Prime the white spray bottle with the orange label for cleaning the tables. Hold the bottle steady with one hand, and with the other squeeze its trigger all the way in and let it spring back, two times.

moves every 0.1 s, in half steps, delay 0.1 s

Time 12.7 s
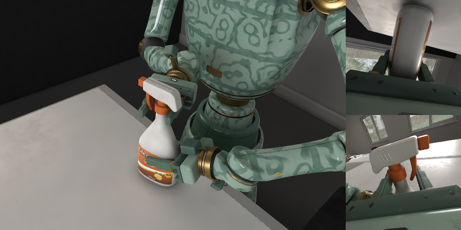C539 R495604372468500405405501532049e487625488 L496636377418534546451500413056e609599367

R493496504
R495502503
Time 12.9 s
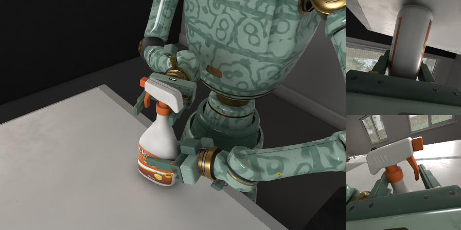C539 R494603372468499405405501532071e486625488 L496636377418534545452500412056e609599367

hold
hold
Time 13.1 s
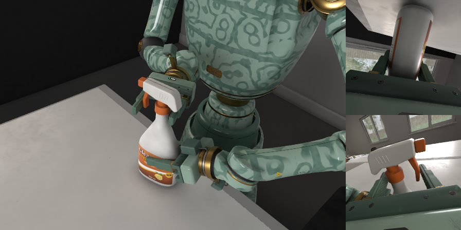C539 R493604372468500405405500532071e486625488 L496636377418534545452500412056e609599367

hold
R502500503500500500538 L500498500500500500540
R503500508 L502498499500500500540
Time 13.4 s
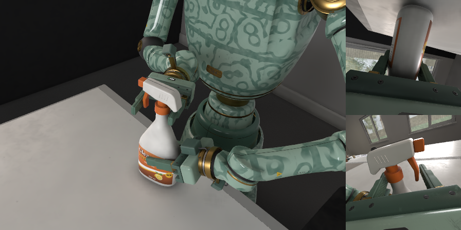C539 R493604372468500405405500532071e486625489 L496636377418534545452500412056e609599367

R505498516 L502498499500500500540
R508498523 L503498501500500500521
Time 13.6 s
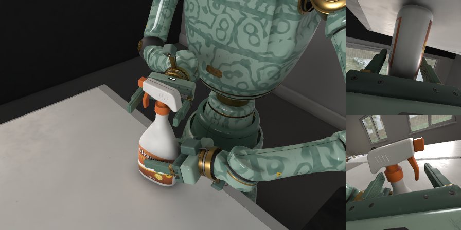C539 R493604373468500405405500532108e486625489 L496636377418534545452500412089e609599367

R511500533 L504498500
R515500543 L508496495
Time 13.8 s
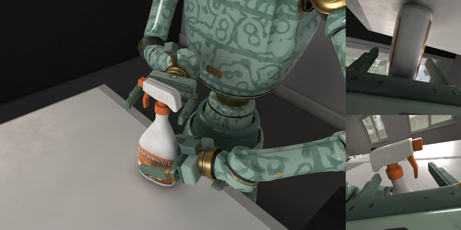C539 R494604375468500405405500532109e486625491 L496636377418534545452500412110e610599367

R517500546 L523490488
R517498546 L539482480
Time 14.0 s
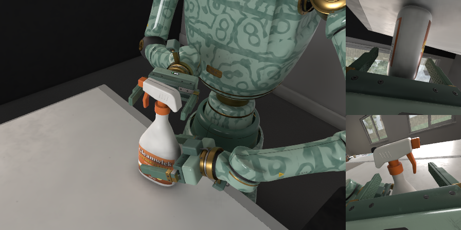C539 R496604380468500405405500532109e487626495 L497636376418534545452500412110e610599367

R517498541 L558476468
R513500535 L572470461e558458494
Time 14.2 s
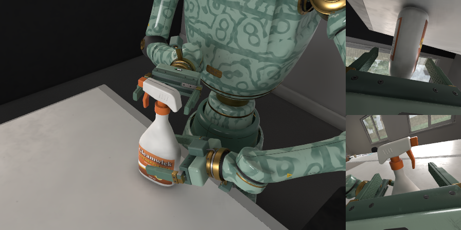C539 R498604385468500405405500532109e488627499 L501634374418534545452500412110e614597366

R510500527 L576468459e558452494
R506500520 L571468459
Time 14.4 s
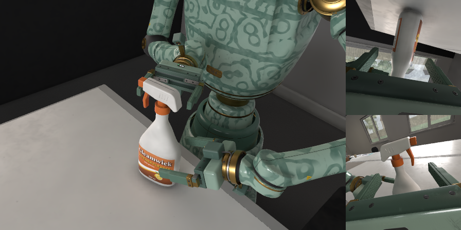C539 R499604389468500405405500532109e488628503 L509631370418534545452500412110e620592366

R504498514 L558476468
R504500510 L541482479e527486509
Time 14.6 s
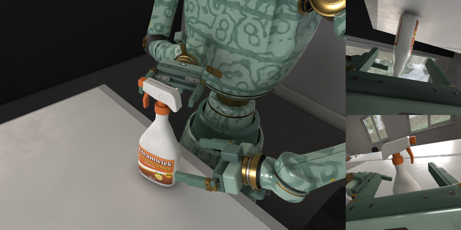C539 R500604391468500405405500532109e488628505 L517627365418534545452500412110e626587366

L520490490e513500509
hold
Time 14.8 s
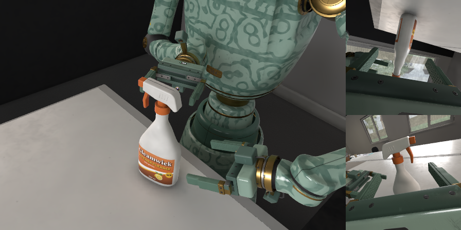C539 R500604392468500405405500532109e489628506 L522625362418534545452500412110e630585367

hold
R500498500
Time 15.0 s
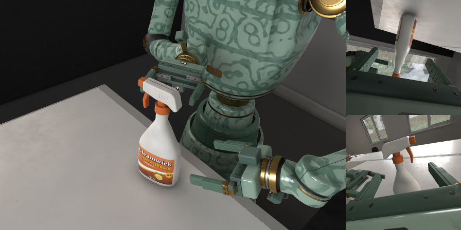C539 R500604392468500405405500532109e489628506 L523625362418534545452500412110e630585367

hold
hold
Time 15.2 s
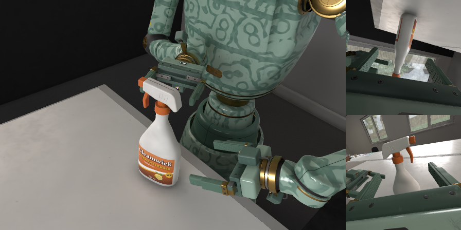C539 R500604392468500405405500532109e489628506 L522625362418534546452500412110e630586367

hold
hold
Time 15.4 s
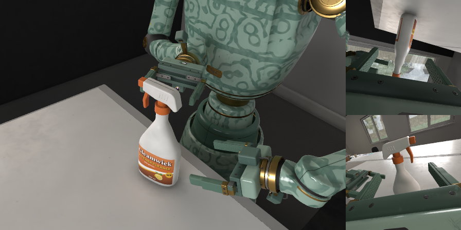C539 R500604392468500405405500532109e489628506 L522625362418534546452500412110e630586367

hold
hold
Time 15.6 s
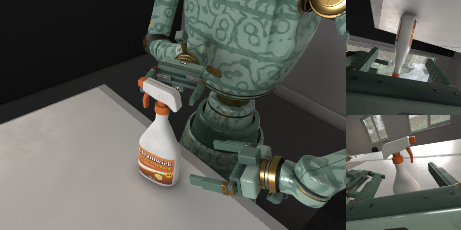C539 R500604392468500405405500532109e489628506 L522625362418534546452500412110e630586367

hold
hold
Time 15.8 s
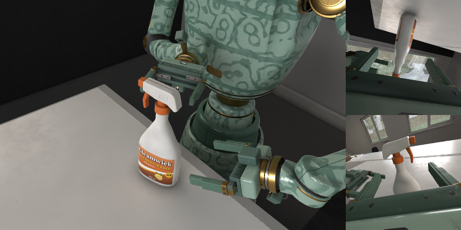C539 R500604392468500405405500532109e489628506 L522625362418534546452500412110e630586367

done
